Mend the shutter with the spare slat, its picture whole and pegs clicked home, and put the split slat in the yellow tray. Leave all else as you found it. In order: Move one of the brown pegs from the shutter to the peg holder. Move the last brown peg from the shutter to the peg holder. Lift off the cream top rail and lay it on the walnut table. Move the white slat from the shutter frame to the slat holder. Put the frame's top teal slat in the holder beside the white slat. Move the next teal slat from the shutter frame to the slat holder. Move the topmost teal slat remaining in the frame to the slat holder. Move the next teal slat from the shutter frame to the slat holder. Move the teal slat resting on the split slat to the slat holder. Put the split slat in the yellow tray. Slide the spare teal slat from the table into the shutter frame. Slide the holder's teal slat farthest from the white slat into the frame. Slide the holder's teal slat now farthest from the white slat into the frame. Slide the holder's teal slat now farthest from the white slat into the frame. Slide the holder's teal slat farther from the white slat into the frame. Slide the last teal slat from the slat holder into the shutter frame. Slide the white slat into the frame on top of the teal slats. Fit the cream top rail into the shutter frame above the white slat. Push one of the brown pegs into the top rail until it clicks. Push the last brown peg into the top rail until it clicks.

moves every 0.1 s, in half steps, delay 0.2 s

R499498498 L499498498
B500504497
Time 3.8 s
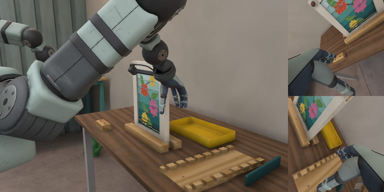C512 R519552440499600500561501579081t513490603i518589604m503590605r489590602e506482355 L427553500501600500438500421081t513510603i518411604m503411605r489410602e347482477

B500513490
B500525479
B500538469
B501548461
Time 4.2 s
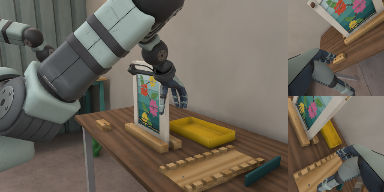C512 R519553439499600500563501578081t513490603i518589604m503590605r489590602e504482355 L427553501500600500437500423081t513510603i518411604m503411605r489410602e347482479

B501556455
B502562450
B502565448
B502564448
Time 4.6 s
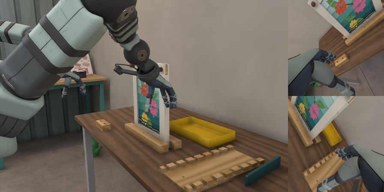C512 R508552438499600500572501570081t513490603i518589604m503590605r489590602e486482356 L425553511501600500428500431081t513510603i518411604m503411605r489410602e343482496

B501562450
B501557454
B501549460
R500500497 B501538468
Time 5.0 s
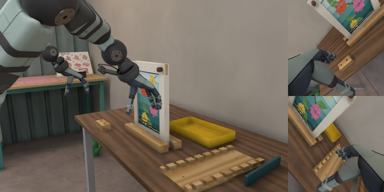C512 R495552439499600500582501558081t513490603i518589604m503590605r489590602e462482360 L425553523501600499418500443081t513510603i518411604m503411605r489410602e342482521

B500527478
B500515488
hold
hold
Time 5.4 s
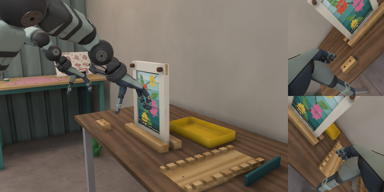C512 R489552440499600500586501551081t513490603i518589604m503590605r489590602e446483365 L425554531501600499413500450081t513510603i518411604m503411605r489410602e344482537

hold
hold
hold
hold
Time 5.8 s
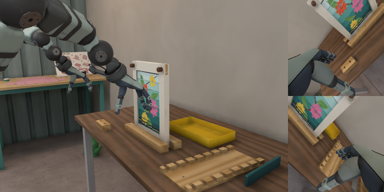C512 R489552439499600500586501550081t513490603i518589604m503590605r489590602e445482365 L426553530501600500413500450081t513510603i518411604m503411605r489410602e343482538

Li499500500m500506500r500501500
Li498500500m500528495r500517501
Li496500500m501547477r501544490
Li496500500m502544463r502554464
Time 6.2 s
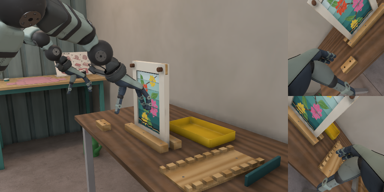C512 R489552440499600500586501551081t513490603i518589604m503590605r489590602e445482366 L426553530501600499413500450081t513510603i517411604m503414605r489411602e343482538

Lm503525466r502538456
Lr501514466
Lm500502493r501502486
Lm500501495r500500495
